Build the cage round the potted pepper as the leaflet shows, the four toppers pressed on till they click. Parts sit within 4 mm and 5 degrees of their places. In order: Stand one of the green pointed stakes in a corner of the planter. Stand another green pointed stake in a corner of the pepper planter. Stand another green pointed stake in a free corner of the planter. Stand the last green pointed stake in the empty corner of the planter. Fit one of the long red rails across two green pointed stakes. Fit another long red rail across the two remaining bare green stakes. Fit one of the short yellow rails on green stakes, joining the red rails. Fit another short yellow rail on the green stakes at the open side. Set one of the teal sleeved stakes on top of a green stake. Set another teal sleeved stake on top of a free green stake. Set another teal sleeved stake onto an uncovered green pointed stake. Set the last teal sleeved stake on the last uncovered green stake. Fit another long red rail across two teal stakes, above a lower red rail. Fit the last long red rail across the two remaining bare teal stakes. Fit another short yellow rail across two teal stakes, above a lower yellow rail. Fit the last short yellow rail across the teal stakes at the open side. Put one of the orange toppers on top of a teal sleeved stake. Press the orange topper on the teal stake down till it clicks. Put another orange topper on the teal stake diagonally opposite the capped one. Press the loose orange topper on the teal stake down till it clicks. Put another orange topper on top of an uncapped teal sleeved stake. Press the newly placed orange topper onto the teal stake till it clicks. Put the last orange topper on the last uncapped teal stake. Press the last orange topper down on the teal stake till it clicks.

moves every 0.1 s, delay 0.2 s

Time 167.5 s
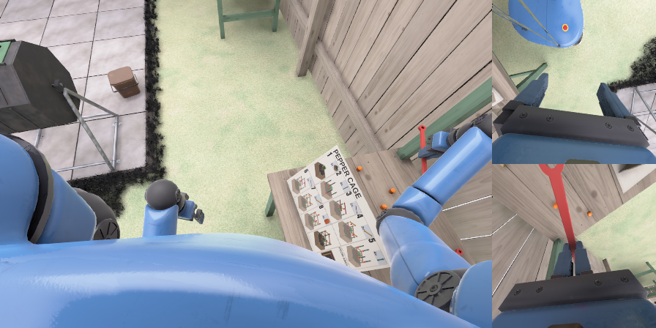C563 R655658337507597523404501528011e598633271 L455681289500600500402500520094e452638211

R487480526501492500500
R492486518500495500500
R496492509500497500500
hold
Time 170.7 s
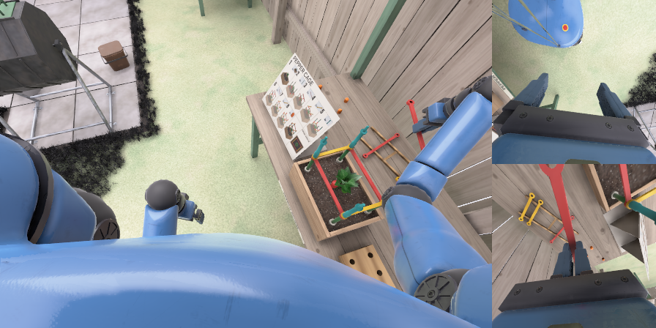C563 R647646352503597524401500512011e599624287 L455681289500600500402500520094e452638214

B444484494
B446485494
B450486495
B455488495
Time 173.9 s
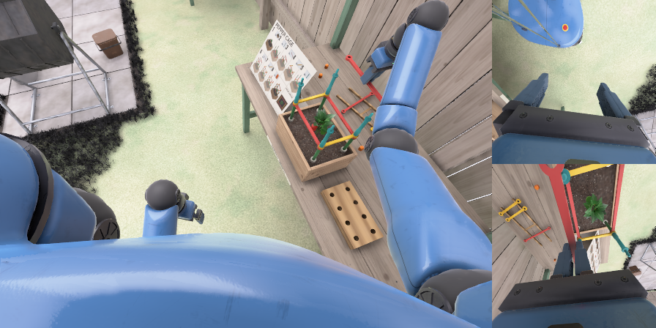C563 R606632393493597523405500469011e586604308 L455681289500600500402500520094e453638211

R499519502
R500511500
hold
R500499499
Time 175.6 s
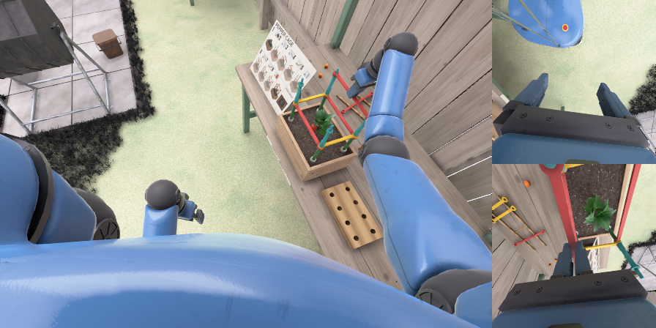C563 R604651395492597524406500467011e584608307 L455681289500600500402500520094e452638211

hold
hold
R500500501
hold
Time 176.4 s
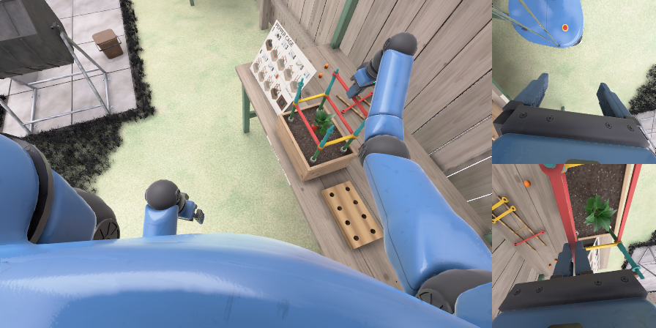C563 R604651395492597523406500467011e584608307 L455681289500600500402500520094e453638211

hold
hold
R500501501500500500510
hold
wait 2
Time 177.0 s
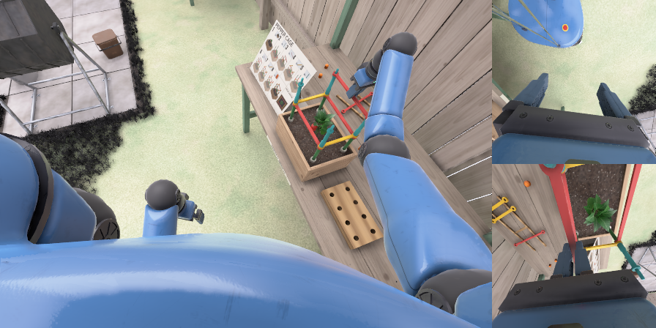C563 R604651395492597523406500467011e584607307 L455681289500600500402500520094e453638211

hold
R500499499
hold
hold
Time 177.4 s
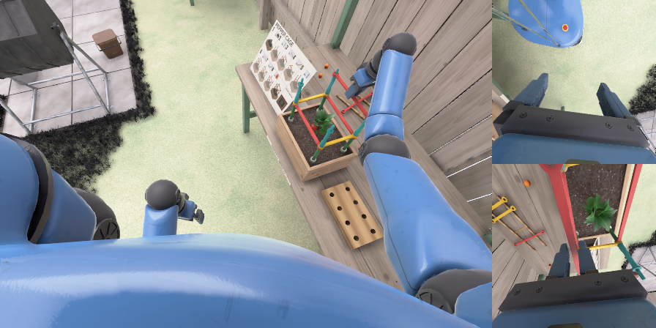C563 R604651395492597523406500467021e584607307 L455681289500600500402500520094e452638211

R500498500
R500487500
R501475500
R504471497501502500500
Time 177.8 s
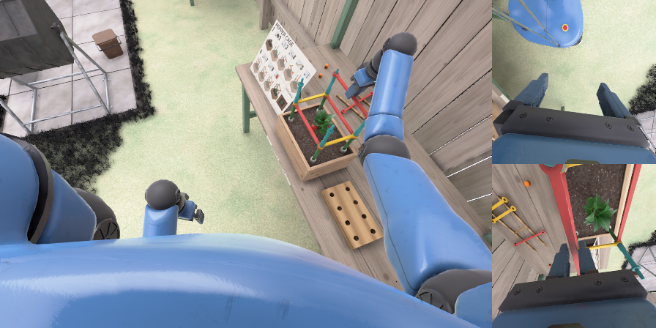C563 R604650395492597523406500467021e584608307 L455681289500600500402500520094e452638211

R509475493501503500500
R518489487500505501500
R526503482500507501500
R533516478501509500500
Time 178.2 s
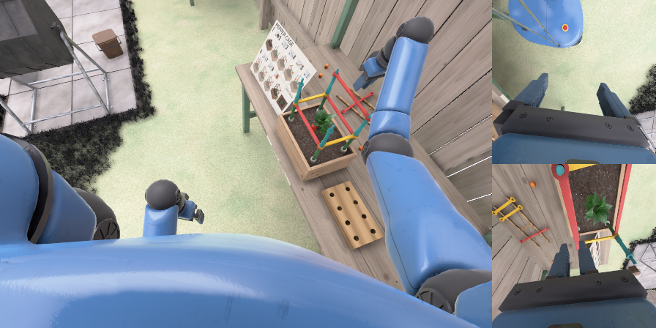C563 R607639393493597525405500470021e585606307 L455681289500600500402500520094e453638211

R537523475501510500500
R538525473501510500500
R537524474501510500503
R536524475501510500500
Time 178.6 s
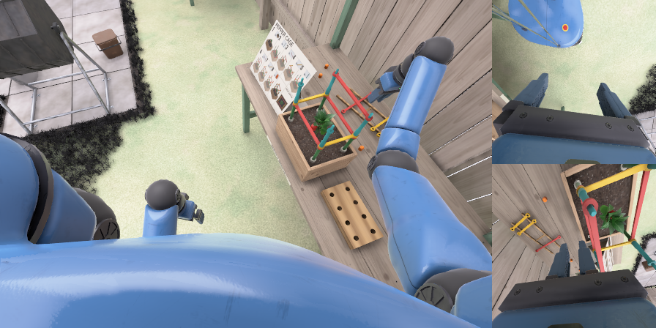C563 R622647383495596526401500484021e590613300 L455681289500600500402500520094e452638211

R533523476501510500500
R526517482501508500500
R517511488501505500500
R508506494
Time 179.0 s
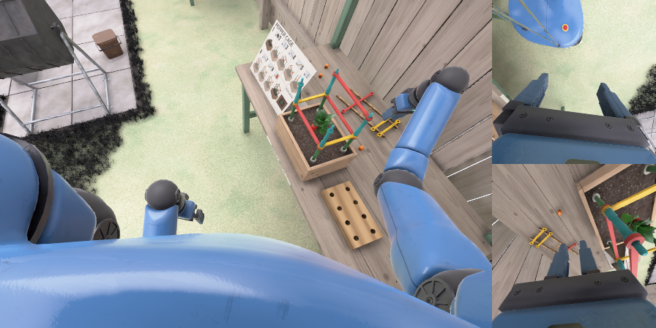C563 R637657372499596529400499499024e595620291 L455681289500600500402500520094e452638211

R502501498
hold
hold
hold
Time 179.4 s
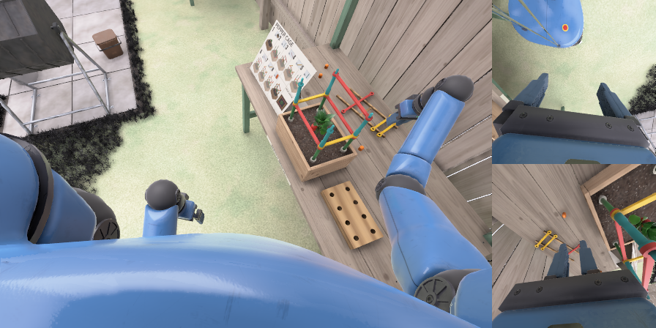C563 R640659370500596529400499502024e596622288 L455681289500600500402500520094e452638211

hold
B501500500
B502501500
B504502500
B506502500
B509503500
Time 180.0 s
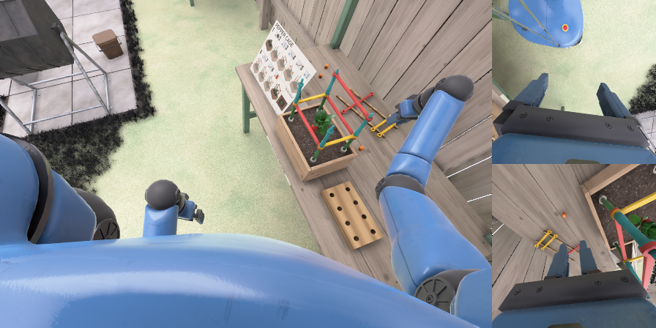C563 R640659370500596529400500502024e596622288 L455681289500600500402500520094e452638211

B511504500
B513505500
B514505500
B516506500
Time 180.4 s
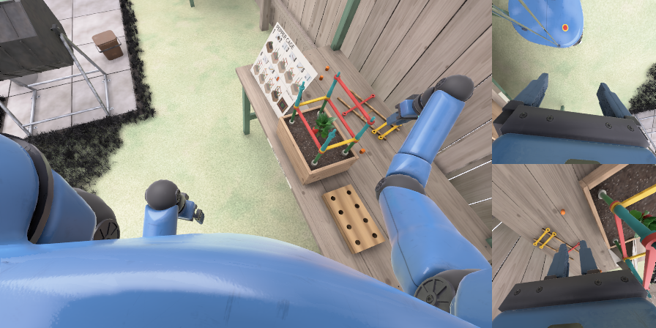C563 R640659370500596529400500502024e596622288 L455681289500600500402500520094e452638210

B518506500
B520507500
B522508500
B524509500
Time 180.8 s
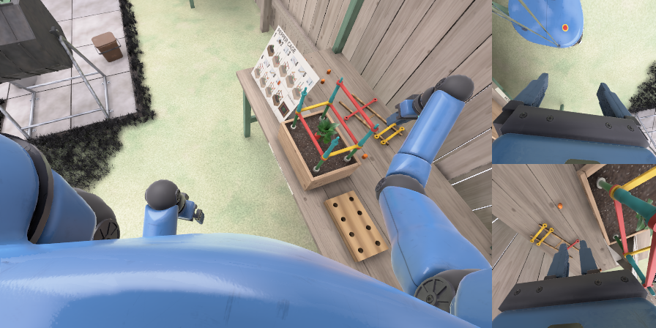C563 R640659370500596529400500502024e597622288 L455681289500600500402500520094e453638210

B525509500
B527510500
R500500500 B529511500
B530511500
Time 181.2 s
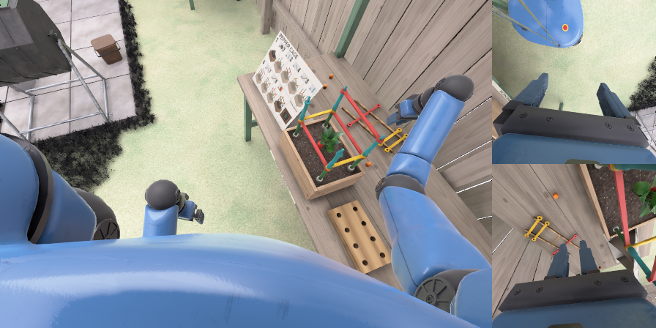C563 R640659370500596529400500502024e597622287 L455681289500600500402500520094e453638209

B531511500
B533512500
B534513500
B535513500
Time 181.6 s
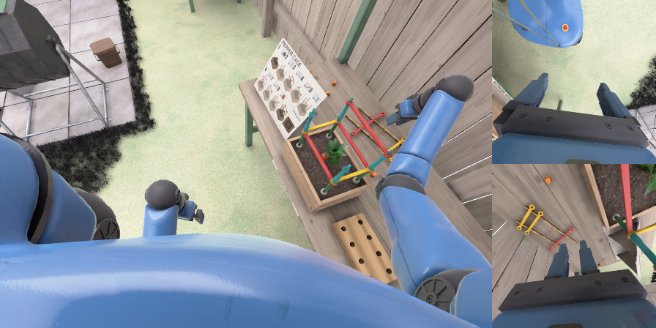C563 R640659370500596529400500502024e597622287 L455681289500600500402500520094e453638209

B537513500
B538513500
B538514500
B539515500
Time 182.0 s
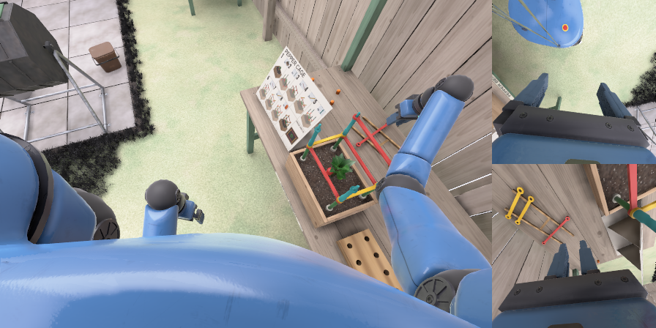C563 R640659370500596529400500502024e597622286 L455681289500600500402500520094e453638209

B540515500
B541515500
B541515500
B542515500
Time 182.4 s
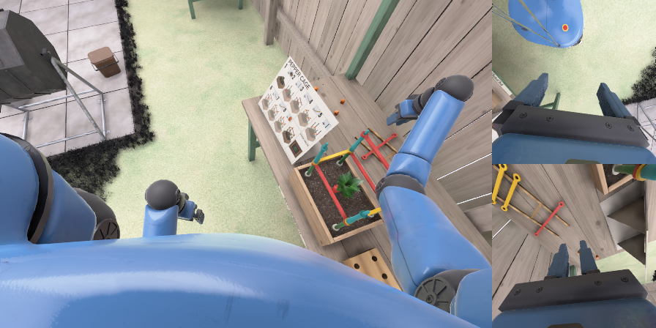C563 R640659370500596529400500502024e597622286 L455681289500600500402500520094e453638209

B542515500
B542515500
B542515500
B542515500
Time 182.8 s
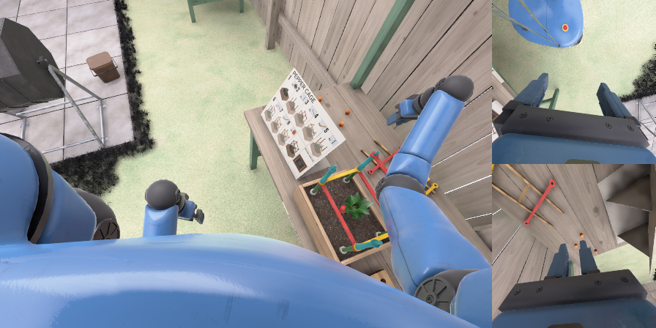C563 R640659370500596529400500502024e597622286 L455681289500600500402500520094e453638208

B542515500
B541515500
B541516500
B541515500
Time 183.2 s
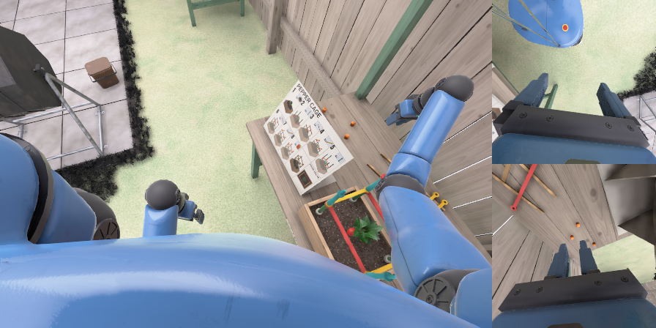C563 R640659370500596529400500502024e597622286 L455681289500600500402500520094e453638208

B541515500
B540515500
B539514500
B538514500
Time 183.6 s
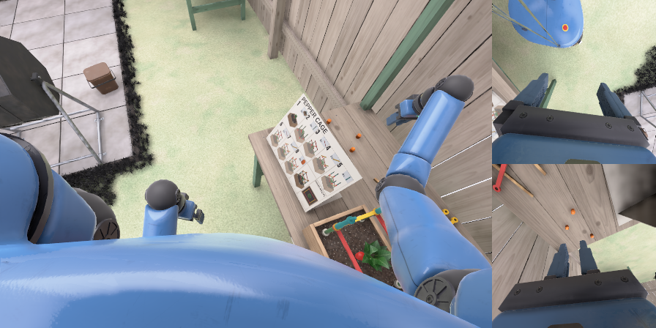C563 R640659370500596529400500502024e597622286 L455681289500600500402500520094e453638208

B537514500
B537513500
B536512500
B534512500
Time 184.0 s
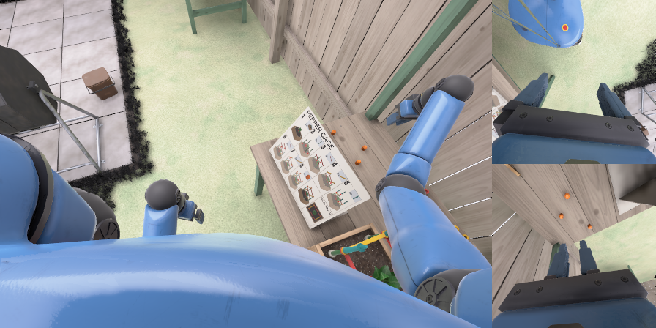C563 R640659370500596529400500502024e597622286 L455681289500600500402500520094e453638209

B533512500
B532512500
B530511500
B528511500
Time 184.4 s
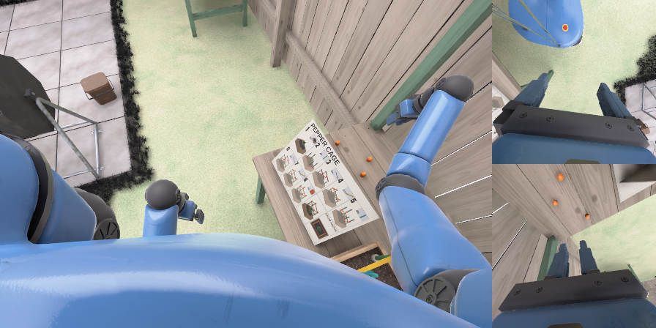C563 R640659370500596529400500502024e597622286 L455681289500600500402500520094e453638209

B527510500
B525509500
B523508500
B522508500
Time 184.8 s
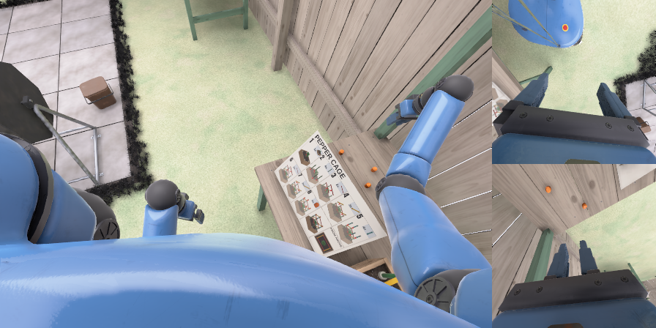C563 R640659370500596529400500502024e597622287 L455681289500600500402500520094e453638209

B520507500
B518507500
B516506500
B514505500
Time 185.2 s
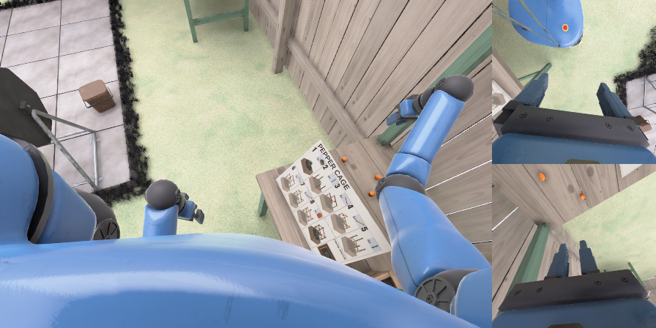C563 R640659370500596529400500502024e597622287 L455681289500600500402500520094e453638210

B512504500
B510504500
B508503500
B506502500
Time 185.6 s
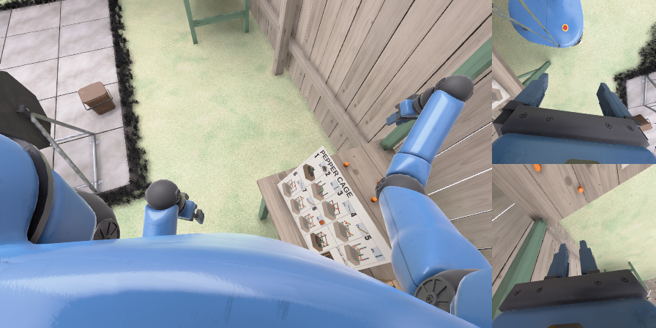C563 R640659370500596529400500502024e597622288 L455681289500600500402500520094e453638210

B504501500
B502501500
hold
hold
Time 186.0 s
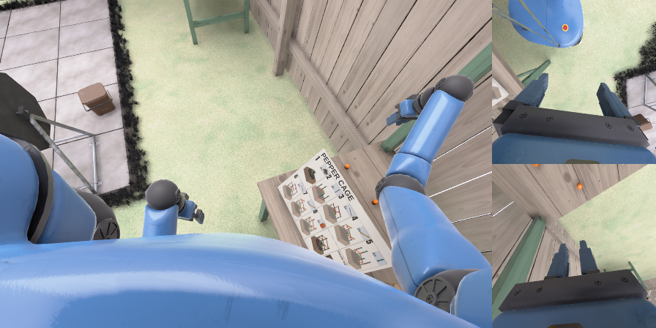C563 R640659370500596529400500502024e597622288 L455681289500600500402500520094e453638210

hold
hold
R504505491500502500500
R509510480500505500500
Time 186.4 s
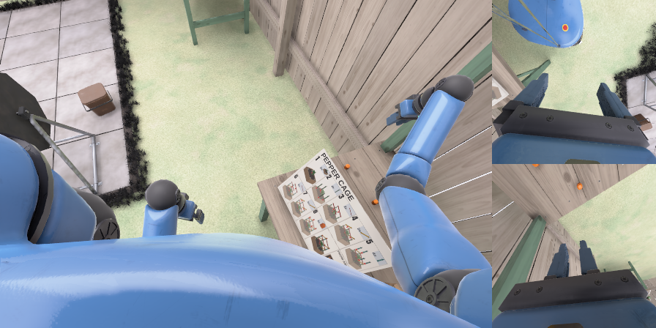C563 R640659370500596529400500502024e596622289 L455681289500600500402500520094e452638211

R515514470501508500500
R518517463501510500500
R520519459501510500500
R520519459501510500500
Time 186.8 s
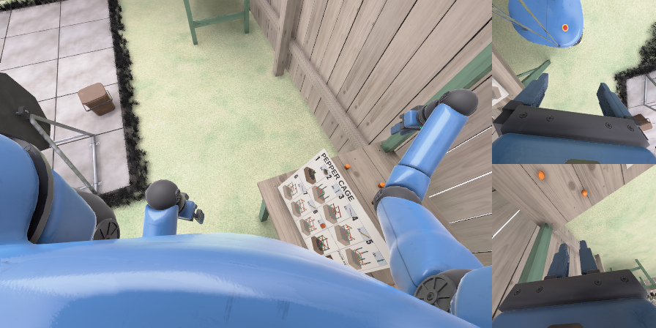C563 R645664360503595530401500511024e596627282 L455681289500600500402500520094e453638211

R520520459501511499500
R521520460501511499500
R521520459501511500500
R521519459501511500500
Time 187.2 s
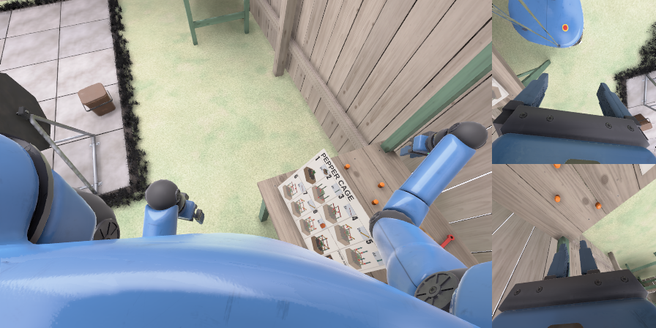C563 R654673341508595531404500527024e594635270 L455681289500600500402500520094e452638211

R521519459501510499500
R520519459501510499503
R520520458501511499500
R521519458500511499500
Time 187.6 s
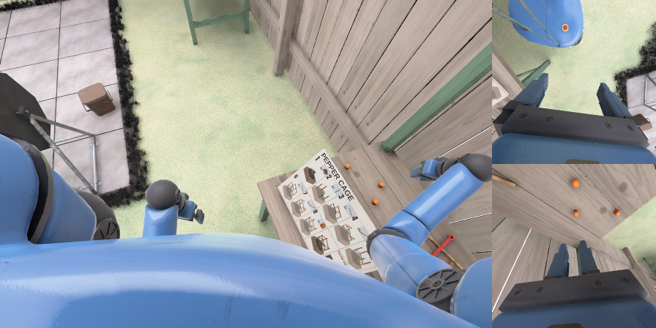C563 R663681323514594531409499542024e592640259 L455681289500600500402500520094e452638211

R521519458500511499500
R521520458501511499500
R521519459501510499500
R521519458500510499500
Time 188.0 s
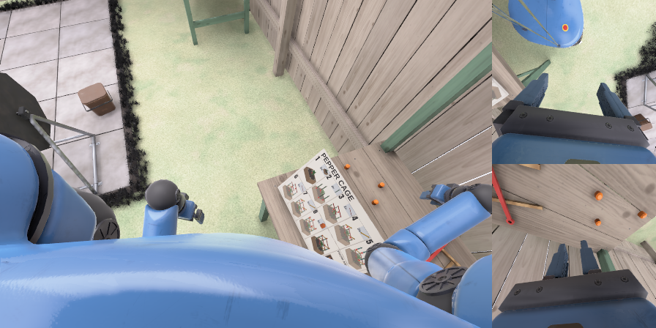C563 R672690304520594529418500557027e590643251 L455681289500600500402500520094e453638211

R522519457500511499500
R521520458501511499500
R521519458501511499500
R521520458500511499500
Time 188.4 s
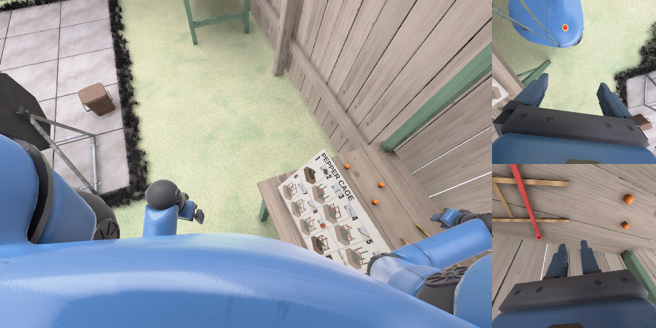C563 R681699285525593527428500569027e591644245 L455681289500600500402500520094e453638211

R520524461500510499500
R518530465500509499500
R513536475500507499500
R507538485500504499500
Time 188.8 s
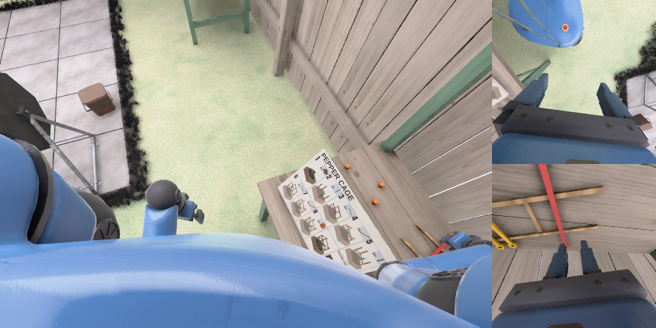C563 R690710267530592523440500580027e594643241 L455681289500600500402500520094e453638211

R503532493
R500522498
R500510500
R499503500
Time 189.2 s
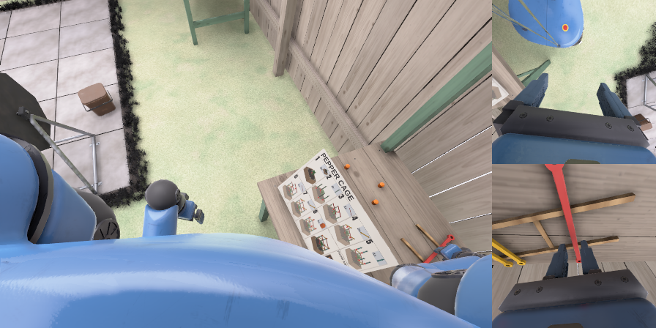C563 R693725261532592522444500583027e601640239 L455681289500600500402500520094e452638211

hold
hold
R500508501
R500516501500501500473
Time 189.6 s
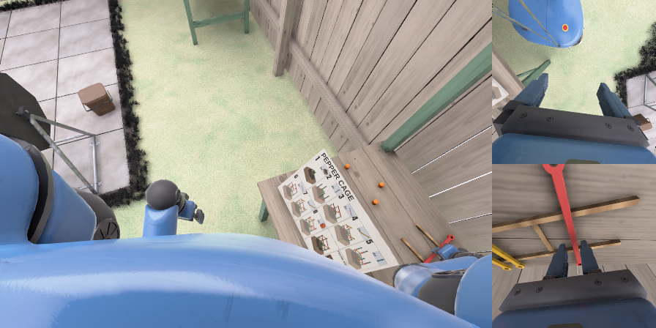C563 R693726261532592522444500583027e602639239 L455681289500600500402500520094e453638211

R501517501
R500514500
R500507500
hold
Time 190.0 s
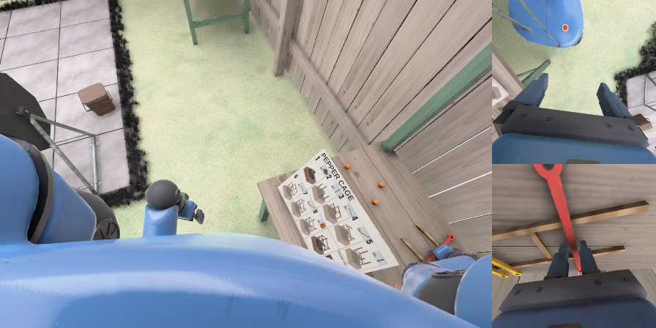C563 R693733262533592522444500583017e606637240 L455681289500600500402500520094e452638211

hold
hold
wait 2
R499490500
R498476501500499500500
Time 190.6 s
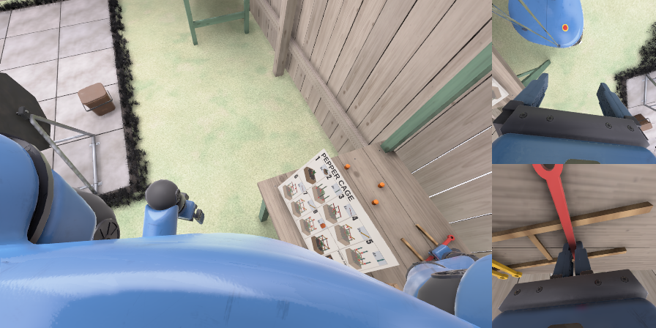C563 R694733262533592522444500583011e608635240 L455681289500600500402500520094e453638211

R496462504
R490455507500497500500
R481456514500494500500
R473461521500492500500
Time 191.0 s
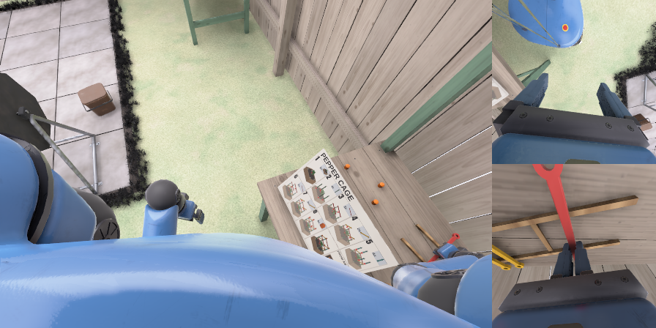C563 R692724262533592522444500583011e599640240 L455681289500600500402500520094e452638211

R467467525501490500500
R464472528501489500500
R463474529500489501500
R463475529500489501500
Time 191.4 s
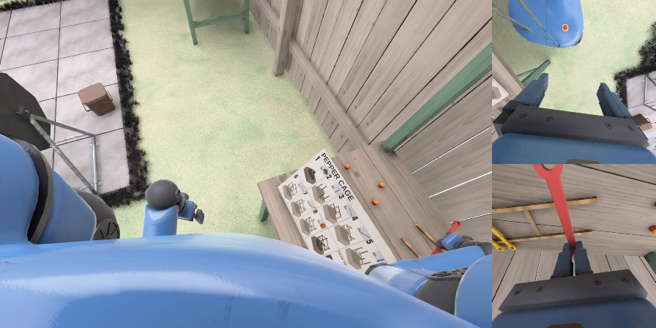C563 R682706270530592525435501576011e586646240 L455681289500600500402500520094e452638211

R462475529500489500500
R462474529500488500500
R462474528501488501500
R462474528501489501500
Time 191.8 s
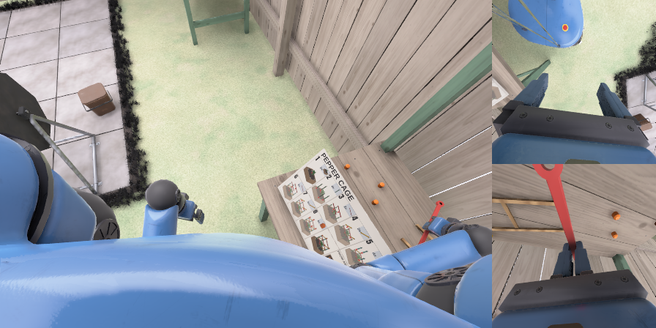C563 R666695283526592530423501564011e575648240 L455681289500600500402500520094e452638211

R463474529500489500500
R462474529500488500500
R462474529500488501500
R462474528500489501500
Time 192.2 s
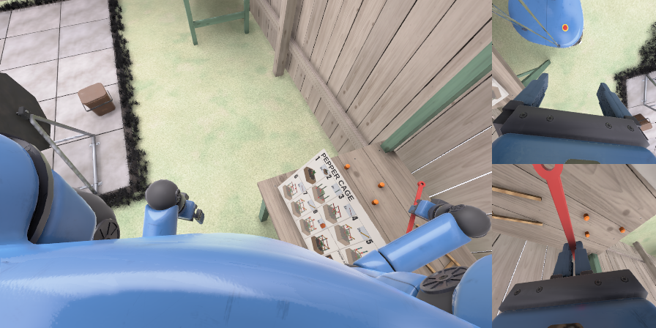C563 R649683296521592534414501550011e569649239 L455681289500600500402500520094e452638211

R462475528500489501500
R461475528501489501500
R460476527501488500500
R458477526500488500500
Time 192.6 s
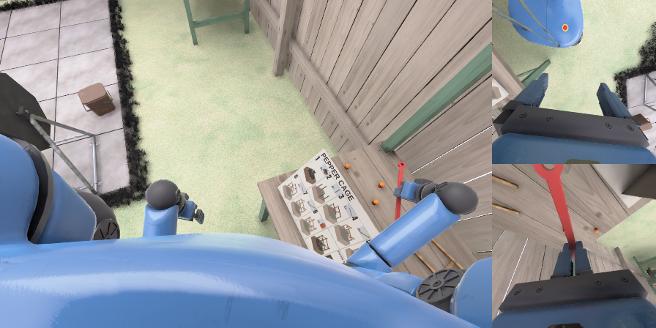C563 R633672308514592536406500535011e567649240 L455681289500600500402500520094e452638211

R456479525500488501500
R455481524500488501500
R453484522500488501500
R451487520501488501500
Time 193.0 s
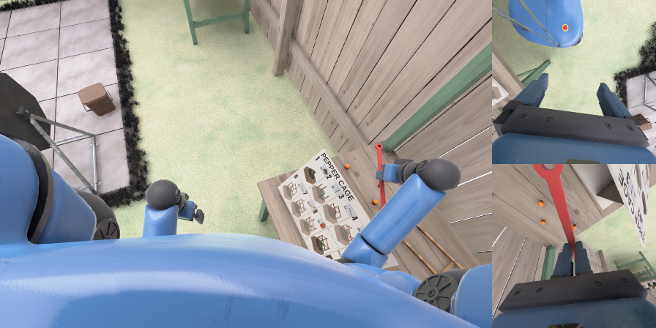C563 R615662319508592538402500518011e567649243 L455681289500600500402500520094e452638211

R450489518501488500500
R449491516500488500500
R448493514500488501500
R448496513500489501500
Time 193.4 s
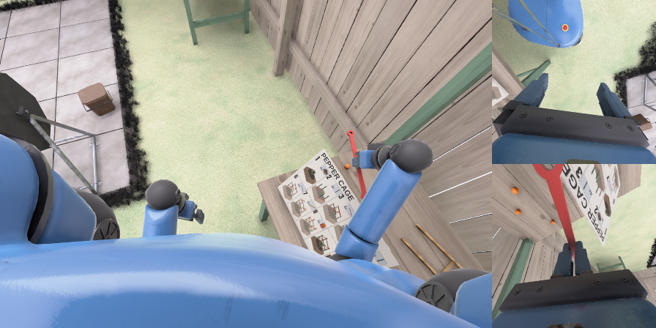C563 R594656328501592539400501501011e565649246 L455681289500600500402500520094e452638211

R449498511500489501500
R453499509500490501500
R464499506500492501500
R476500504500494500500
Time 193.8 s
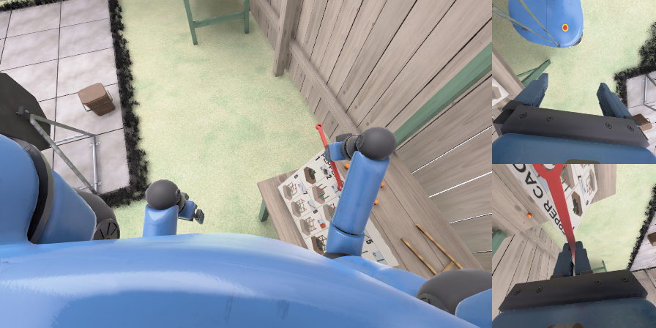C563 R571654334494592539401500484011e563648249 L455681289500600500402500520094e452638211

R488500502
hold
hold
hold
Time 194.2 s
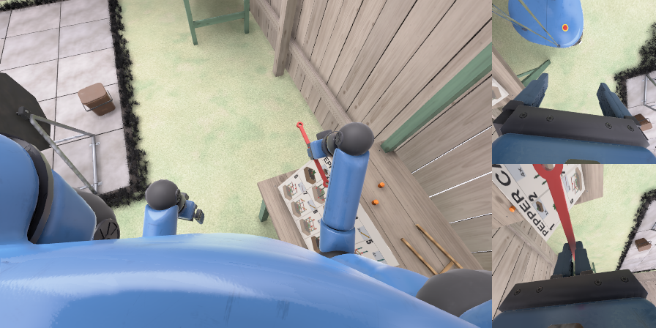C563 R560654336491592538403500475011e561648250 L455681289500600500402500520094e453638211

hold
R499499500 L500499500
R499495500e500495500 L500495500e500495500
R500487500e500488499 L500488500e500487500
R500480500e500481500 L500480500e500481500
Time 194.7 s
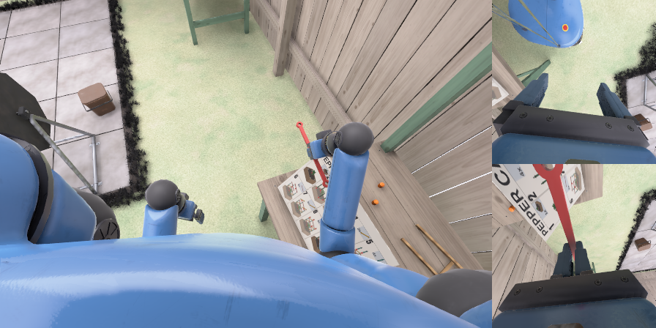C563 R560654336490592538403500475011e561648250 L455681289500600500402500520094e452638211

R500475500e500479502 L500475500e500480501
R500475500e500479502 L500475500e500480501
R500477500e500479501 L500477500e500480500
R500479500e500480499 L500479500e500479500
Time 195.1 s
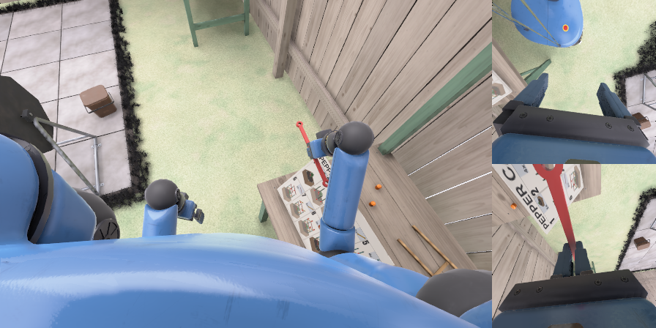C563 R560653336491592538403500475011e561648251 L455680289500600500402500520094e452638211

R500481500e500480498 L500481500e500479500
R500485499e500480495 L500485500e500479498
R500492499e500487495 L500492499e500485498
L500498499
